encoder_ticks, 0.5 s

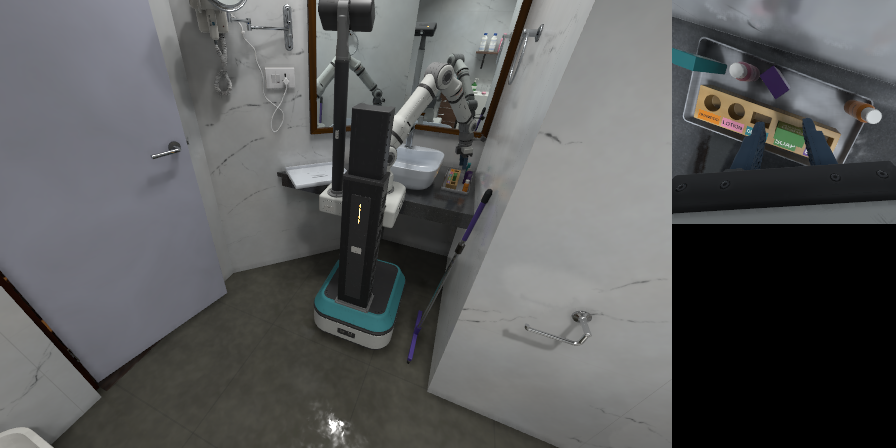R joints 38 35 100 -6 34 36, 516 -375 847, 11 -16 -98, -94 -35 -5, 40. Torso joints 427. Base. Camera -1141 -257 1434, 77 30 -56, 38 -93 3
2483,2447,3188,1985,2435,2456,40,427,0,0,2048

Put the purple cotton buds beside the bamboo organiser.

2499,2448,3220,1979,2298,2240,40,427,0,0,2048
